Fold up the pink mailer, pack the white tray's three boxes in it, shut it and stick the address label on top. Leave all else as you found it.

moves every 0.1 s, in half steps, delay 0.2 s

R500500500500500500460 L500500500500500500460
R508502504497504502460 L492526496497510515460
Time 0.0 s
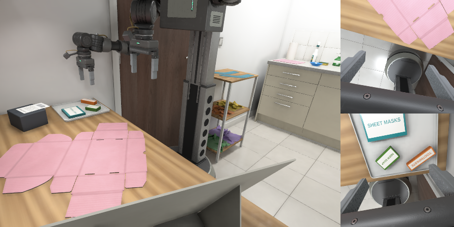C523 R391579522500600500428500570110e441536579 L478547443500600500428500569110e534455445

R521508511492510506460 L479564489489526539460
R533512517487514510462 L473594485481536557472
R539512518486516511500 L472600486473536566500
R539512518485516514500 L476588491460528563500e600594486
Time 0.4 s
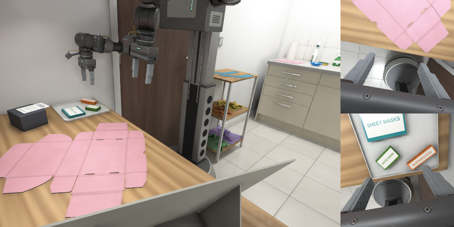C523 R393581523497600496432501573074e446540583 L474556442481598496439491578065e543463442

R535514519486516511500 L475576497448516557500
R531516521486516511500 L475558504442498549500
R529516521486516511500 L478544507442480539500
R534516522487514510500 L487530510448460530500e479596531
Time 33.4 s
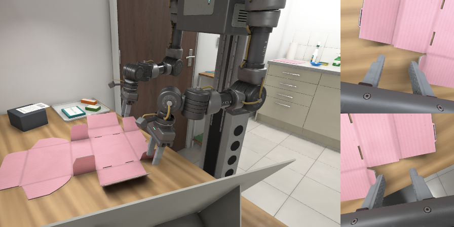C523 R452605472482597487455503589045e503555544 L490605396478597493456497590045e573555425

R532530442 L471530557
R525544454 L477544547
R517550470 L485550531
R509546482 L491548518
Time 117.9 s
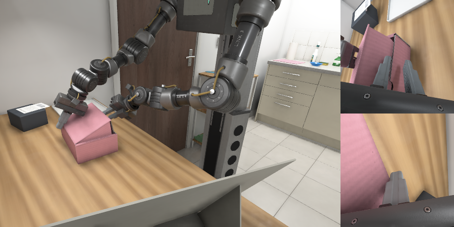C523 R395601429450583474432444453000e459533508 L437595453420554524559568543009e544548397

L494430439567430474500
L470456428569426473500
L458494428569426473500
L463534443557438477500
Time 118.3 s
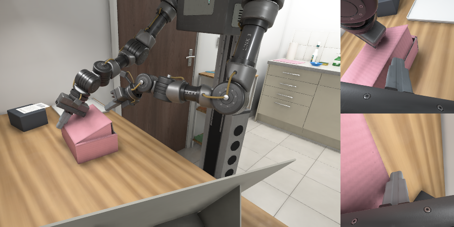C523 R395601429449581473433442454000e460534509 L437583442421560513540533586000e550551401

R496502502 L477558466544454483500
R482484503 L493562486525474490500
R462466507498500503535 L499558494
R443454525491494513500 L501548498
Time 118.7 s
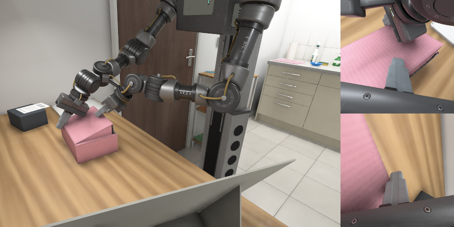C523 R395601429448581472433442454000e460534509 L432589435425566508513502599000e548552409

R435460553485488524500 L503538502
R433462578478482531500 L502524504
R436460589476478534500 L501512506
R438456596476476534500 L501508503
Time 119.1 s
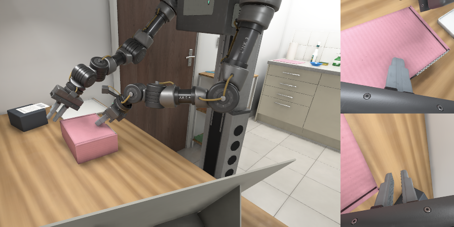C523 R383592437441572463444431455029e455535523 L432598434426567508510499600000e548553412

R444456599475476532500
R445454600476476527500
R450454604478476524500
R454452606478478519500
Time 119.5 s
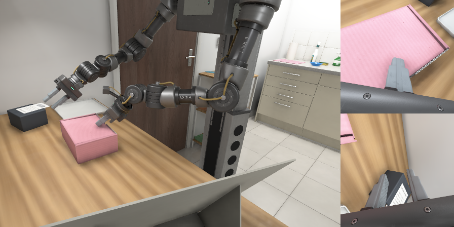C523 R373584456435552444467415460035e452535547 L432598435425566508510500600000e548553412

R459450604479478515500
R464452601482478510500
R468454598482480505500
R473458587485482502500
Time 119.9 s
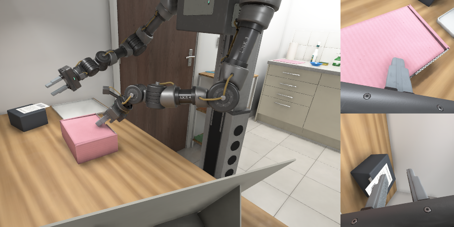C523 R366575476439536429482407468035e450529566 L432598435425566508510500600000e548553412

R477462580486484500500
R481466564489486498500
R486474551492490497500
R491484530
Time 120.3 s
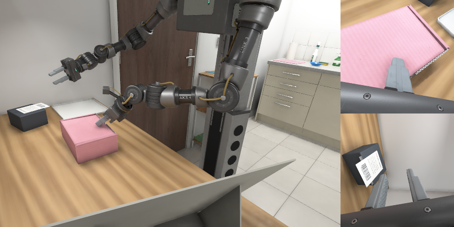C523 R362567491447529420486404475035e449522577 L432598435425566508510500600000e548553412

R498496511498498499500
R498500499
hold
hold
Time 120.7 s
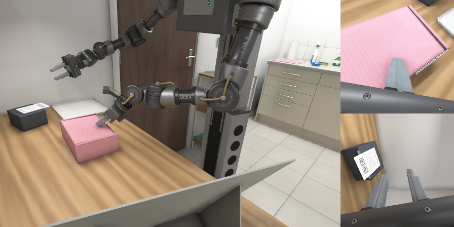C523 R361565495449528418486404476035e448520579 L432598435425566508510500600000e548553412

hold
hold
R497502498
hold
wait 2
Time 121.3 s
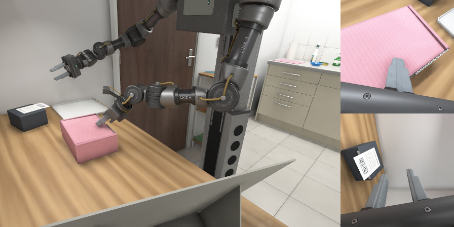C523 R360565495449528418486404476035e448520579 L432598435425566508510500600000e548553412

L499506497
R498504499
R498510499e500512500 Le497508493
R498518499e500520500 Le497518493
R500526500e501528503 Le500528493
R500530500e501532503 L501504498e500532496
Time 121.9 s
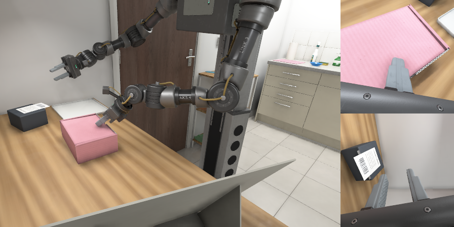C523 R360566495449528418486404476035e448521578 L432598435425566508510500600000e548554411

R500538500e500538500 Le500538496
R498542499e500544500 Le498542496
R498546499e500546500 Le498544496
R498548499e500548500 Le495546497
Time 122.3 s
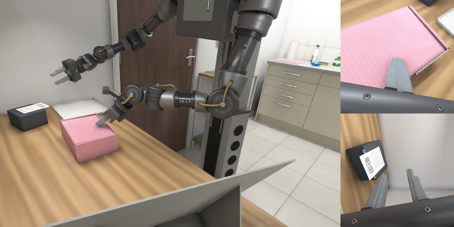C523 R360572495449528418486404476035e448528579 L432598435425566508510500600000e548561410

R500548500e500548500 Le495546497
R500546500e500546500 Le494546498
R500544500e500544500 L500506500e494544498
R500542500e500542500 Le493540500
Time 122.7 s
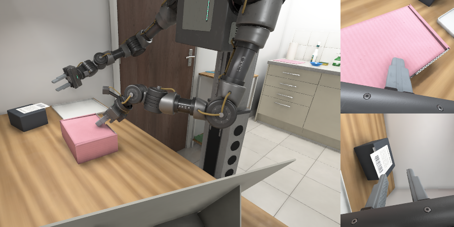C523 R360581495449528418486404476035e448537578 L432598435425566508510500600000e548569410

R498536499e500536500 Le493536500
R498532499e500530500 L499506497e493530500
R498524499e498522499 Le494522501
R500516500e500514500 L499508497
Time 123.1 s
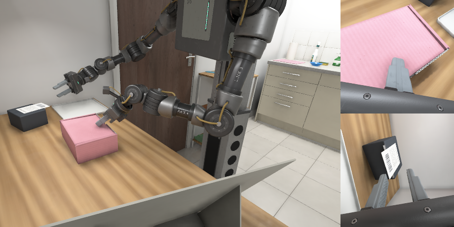C523 R360589495449528418486404476035e448544579 L432598435425566508510500600000e547576410

Re500508500
hold
hold
hold
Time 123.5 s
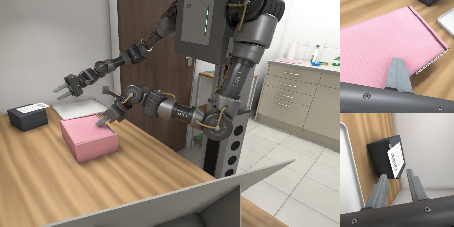C523 R360591495449528418486404476035e448546579 L432598435425566508510500600000e546578410

R484524480495500504495 L499476494499498494500
R467542462490500505489 L495448485498496492500
R461546446487500506500 L484438461498494492500
R462530447490500505494 L478462434499494490500
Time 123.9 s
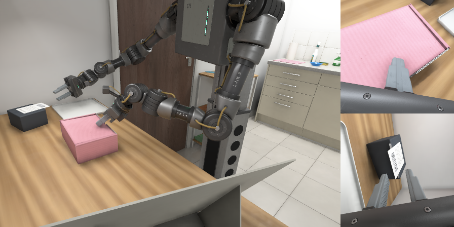C523 R358595492449524417487403479024e446548572 L432594434427568506509500600000e544578411

R470518447492500505500 L476484416499494490500
R474508452 L478492415499494490500
R483504468498502503500 L480498428498494492500
R491500485 L485500445498494492500
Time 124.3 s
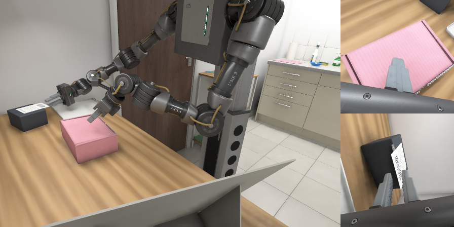C523 R351599482449518416490402485018e441549554 L428589420431572503505500600000e537576417

L492500469
hold
hold
R502500501500500500482
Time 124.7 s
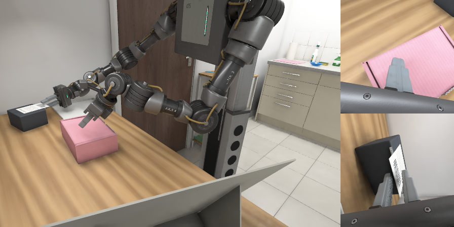C523 R350599481448517416491401485018e440549551 L425589413434575501502501600000e533575418

R501502498
hold
L500500500
hold
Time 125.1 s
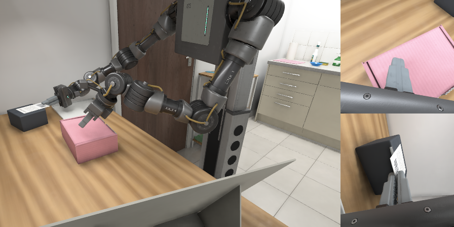C523 R350598481448516416492401486000e440549551 L426588413434575501502501600000e533575417

hold
hold
hold
L498502499
hold
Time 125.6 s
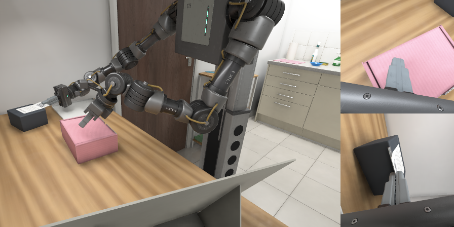C523 R350598481448516416492401486000e440549551 L426589413434575501502501600000e533575417

hold
L498500499
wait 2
R514500523
R529488547
R543466570
R544438576
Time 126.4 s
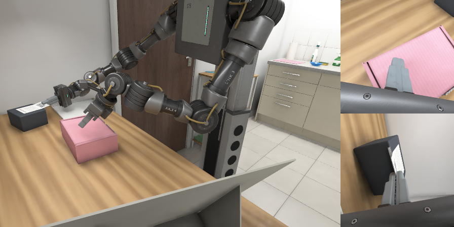C523 R350598481448516416492401486000e441549552 L425589413434575501502501600000e533575417

R541414566
R536408547
R548436502495500504500
R565472458490502508500
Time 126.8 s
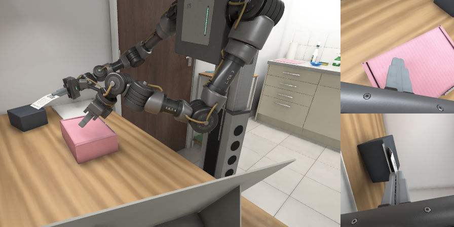C523 R359587495447517417491402485000e450547580 L425588413434575501502501600000e533575417

R582502427489506510500
R587502420488510511500
R594504416489512510500
R595502418490514508500
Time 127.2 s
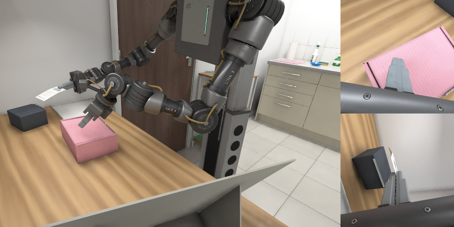C523 R369581490446512417495401489000e456551583 L425589413434575501502501600000e533575417

R599502416493514507500
R597500419495516504500
R598500418497516501500
R593498422498516499500
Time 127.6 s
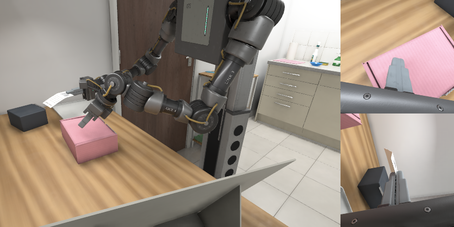C523 R389582472437504422500400495000e471566574 L425589413434575501502501600000e533575417

R593498422501516498500
R588498426503516495500
R583498430505514492500
R574498436506512490500
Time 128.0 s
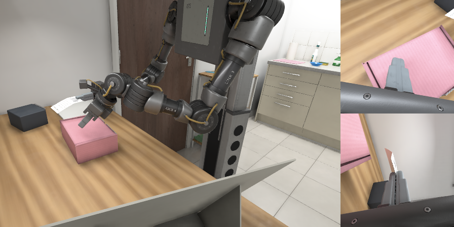C523 R406581457429504429499400496000e484575561 L425589413434575501502501600000e533575417

R567498441506510490500
R558498447506510490500
R547498456506508490500
R537498464505506492500
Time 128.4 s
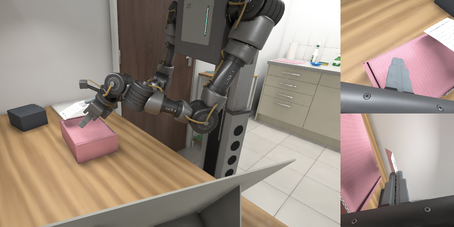C523 R419581445425511435492401492000e495580547 L425589413434575501502501600000e533575417

R522498481503502495500
R510500492
hold
hold
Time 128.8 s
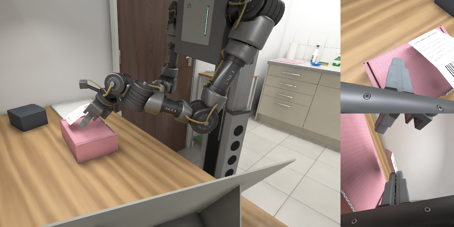C523 R426581439423517438487401489000e500581540 L425589413434575501502501600000e533575417

hold
hold
hold
hold
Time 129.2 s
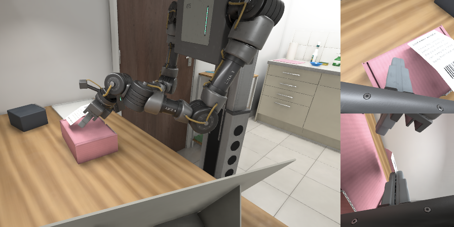C523 R426581439423517438486401489000e500581540 L425589413434575501502501600000e533575417

R501524503 L468504524
R503548502 L438510548
R505560503 L424518567
R506552506 L434528567
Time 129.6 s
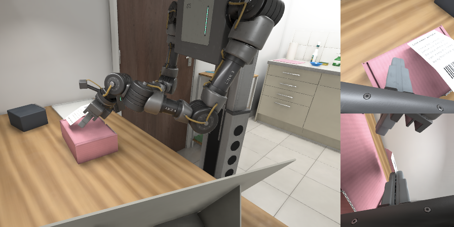C523 R426583439423517438487401489000e500581541 L422589416434575501502501600000e529573414

R507544507 L460534548
R510538506 L483536522
R507524504 L500532504
L503526499
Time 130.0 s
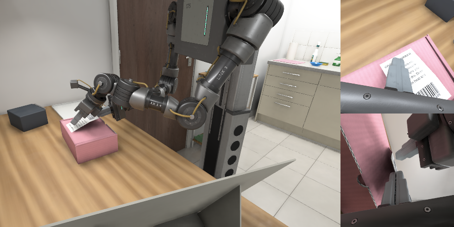C523 R427593440423517438487401489000e502581542 L412594426434575501502501600000e523569412

L500516500
R500500500 L500514500
hold
hold
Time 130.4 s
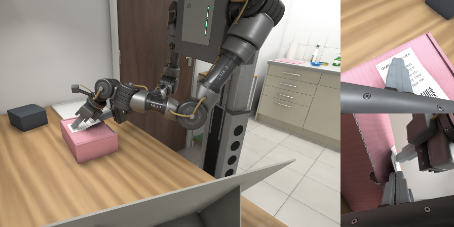C523 R427595441423517438487401489000e502581542 L412597426433574501502501600000e523569412

R500498500500502500510
R500500500500500500509
R500500500
hold
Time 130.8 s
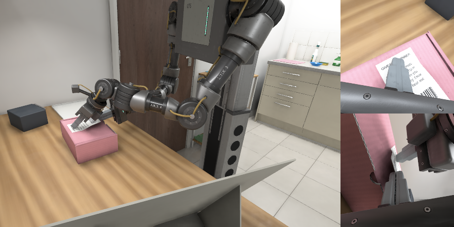C523 R428595441423517439487401489010e503581542 L412597426433574501502501600000e524570412

R507496507
R522494521
R538494534500502500503
R551498542
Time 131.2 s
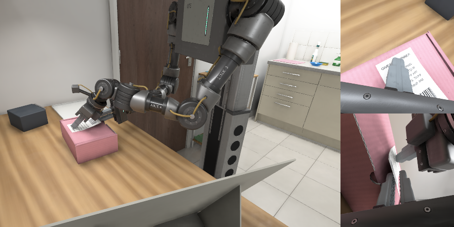C523 R428594441423517438487401489009e503581543 L412597426433574501502501600000e523570412

R539514544500500500491
R515536540
R489550524 L511514509
R481550497 L530514527
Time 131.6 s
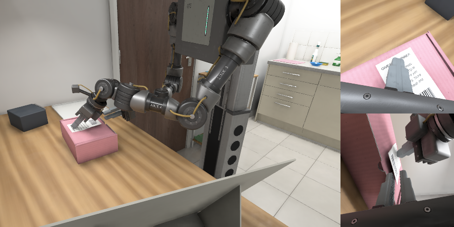C523 R437595449423517438487401489012e510581552 L412597426433574501502501600000e523570412

R484534480 L553514543
R492516483 L565514551
L567514555
L568514558
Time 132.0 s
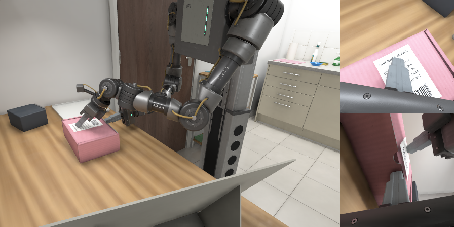C523 R434602450423517438487401490000e508581551 L416597430432574500502501600000e527571411

L555514547
L535512530
hold
hold
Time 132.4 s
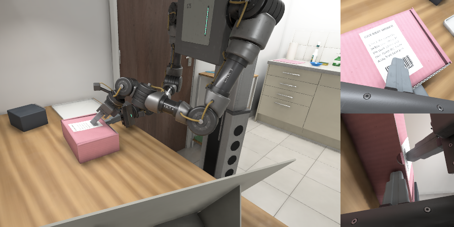C523 R434603449423517438487401489000e508581550 L428598439432573500502501600000e535574408

hold
R498482537503500495540e492494542 L513470491502494497540
R498462577508500491540 L524430477502486497540
R493436600510500488540 L539400458501480498540
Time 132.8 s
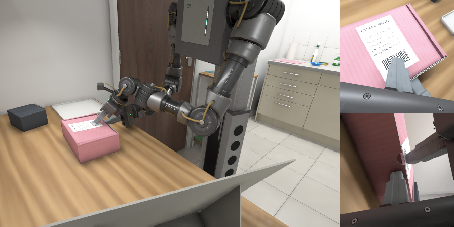C523 R434603449423517438487401489000e508581551 L429598440433574500502501600000e535574408

R488422592510500488540 L556406450499480497540
R482412584510500488530 L568412442498480499540
R480412575510500488500 L570418435500480500528
R482426562510500488500 L558432442500480500500
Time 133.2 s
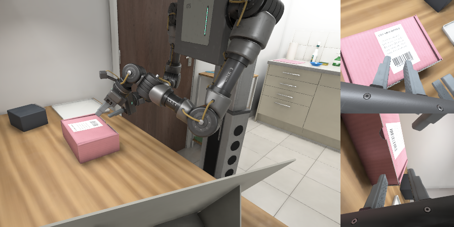C523 R433591466425527440479404483052e505577569 L437582433434575493490501600039e534572398

R487446546509500489500 L543450459501480498500
R493470529 L526472478
L511486490
L502498497500498500500
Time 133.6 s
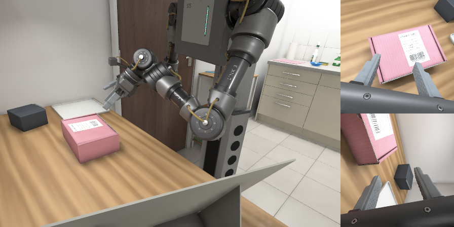C523 R431578477428537441471407477060e499573578 L447570423435575485478501598060e533567388

hold
hold
hold
hold
